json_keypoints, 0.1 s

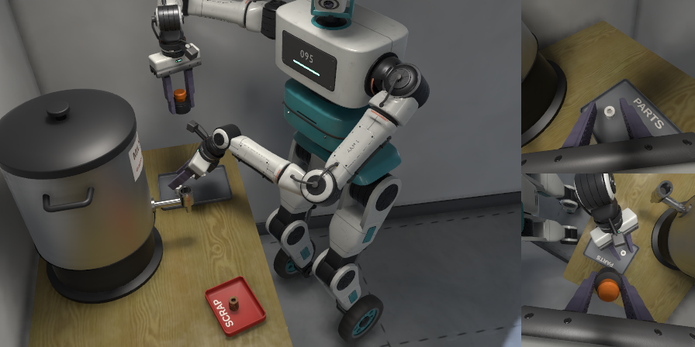R 395 -242 1040, 0 0 -100, 100 -8 0, 47. L 458 -210 820, 38 -54 -75, -81 -58 0, 48. Base. Camera 954 859 1837, -46 -60 -66, -79 61 -1
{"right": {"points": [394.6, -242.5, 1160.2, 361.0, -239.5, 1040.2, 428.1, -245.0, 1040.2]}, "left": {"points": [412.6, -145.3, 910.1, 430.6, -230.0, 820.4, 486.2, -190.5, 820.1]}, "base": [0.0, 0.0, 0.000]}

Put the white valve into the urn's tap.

{"right": {"points": [394.6, -242.5, 1160.6, 365.9, -239.9, 1040.6, 423.2, -244.6, 1040.6]}, "left": {"points": [412.8, -146.4, 893.3, 430.9, -231.2, 803.5, 486.4, -191.7, 803.3]}, "base": [0.1, 0.1, 0.000]}
